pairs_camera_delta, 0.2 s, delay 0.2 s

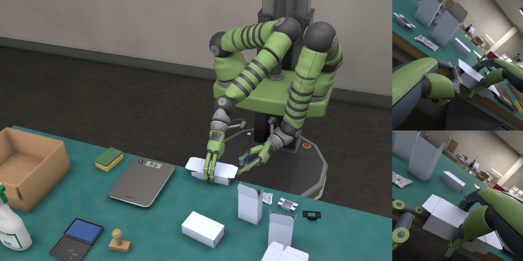R 67 153 1494, -6 93 36, -37 31 -87, 75, tips 15 -3 146, 23 87 144, 6 88 143. L 147 115 1540, -92 28 28, 3 -65 76, 0, tips 35 -91 108, 29 -119 143, 5 -30 68. Camera 1040, -6 -79 -61

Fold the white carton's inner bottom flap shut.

R: position x=-1 y=+2 z=-3 rotation rx=+0.0 ry=-0.1 rz=-0.1 grip=-15 thumb thumb_x=+2 thumb_y=+5 thumb_z=+1 index index_x=-1 index_y=-5 index_z=-1 middle middle_x=+0 middle_y=-2 middle_z=+0 | L: position x=+26 y=+1 z=-8 rotation rx=+0.0 ry=+0.3 rz=+0.2 thumb thumb_x=+0 thumb_y=+0 thumb_z=+0 index index_x=+1 index_y=+0 index_z=+0 middle middle_x=+0 middle_y=+0 middle_z=+0
